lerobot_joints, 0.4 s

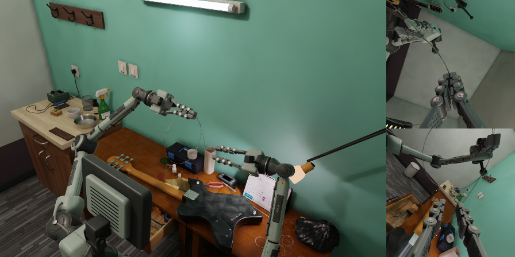R joints 77 30 -19 80 -56 88 -69, 552 -90 1187, -8 99 -14, 79 15 59, 24. L joints 114 42 -66 81 -22 55 90, 504 9 1339, 0 -100 0, 61 0 80, 0. Torso joints 237. Camera -167 -493 1788, 69 51 -52, 60 -80 3
{"right_j1.pos": 77.2, "right_j2.pos": 30.3, "right_j3.pos": -19.5, "right_j4.pos": 79.6, "right_j5.pos": -56.3, "right_j6.pos": 88.3, "right_j7.pos": -69.0, "right_grip.pos": 21, "left_j1.pos": 113.9, "left_j2.pos": 41.7, "left_j3.pos": -66.2, "left_j4.pos": 81.4, "left_j5.pos": -21.7, "left_j6.pos": 55.1, "left_j7.pos": 90.5, "left_grip.pos": 0, "t1.pos": 236.7}

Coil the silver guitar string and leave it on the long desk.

{"right_j1.pos": 66.3, "right_j2.pos": 34.5, "right_j3.pos": -19.0, "right_j4.pos": 90.7, "right_j5.pos": -53.7, "right_j6.pos": 78.3, "right_j7.pos": -51.5, "right_grip.pos": 21, "left_j1.pos": 118.6, "left_j2.pos": 41.2, "left_j3.pos": -71.0, "left_j4.pos": 78.6, "left_j5.pos": -17.8, "left_j6.pos": 55.3, "left_j7.pos": 110.6, "left_grip.pos": 0, "t1.pos": 236.7}
